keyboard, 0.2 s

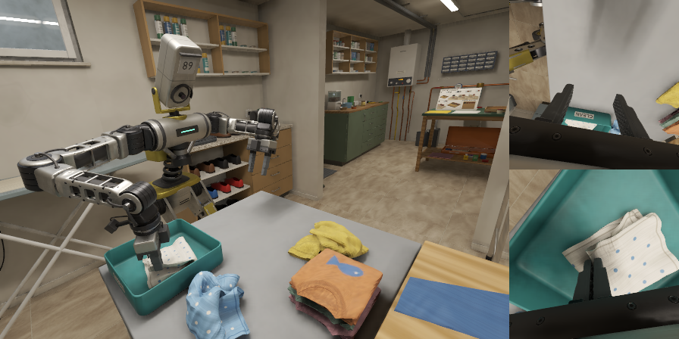R -289 419 514, -3 99 10, -24 -11 97, 2. L -11 289 854, -24 94 -24, 71 0 -70, 60. Base. Camera 460, -2 31 95, 100 7 0

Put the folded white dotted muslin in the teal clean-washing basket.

R> d2 f2 s5 i2 q4 j1 x2
